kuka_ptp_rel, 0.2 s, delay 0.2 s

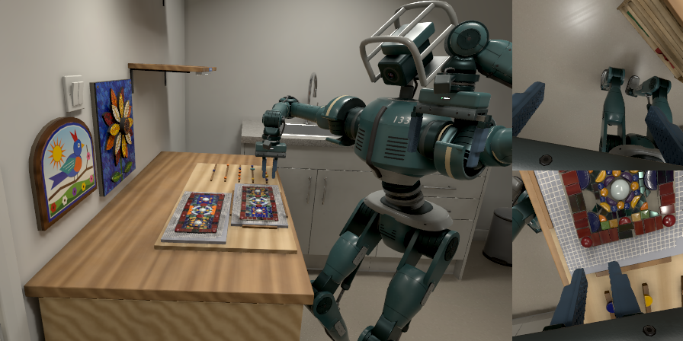R joints 67 94 -69 139 -91 87 -13, 278 -341 67, 1 0 -100, 85 -53 0, 24. L joints 130 65 -90 113 -58 115 -125, 329 292 307, 0 0 -100, 0 -100 0, 110. Torso joints 336. Base. Camera 995 629 449, -54 -79 -29, -84 55 5

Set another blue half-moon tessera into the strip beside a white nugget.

R: PTP_REL {A1 -0.15, A2 4.47, A3 -2.40, A4 -0.97, A5 0.35, A6 -2.55, A7 -5.94}
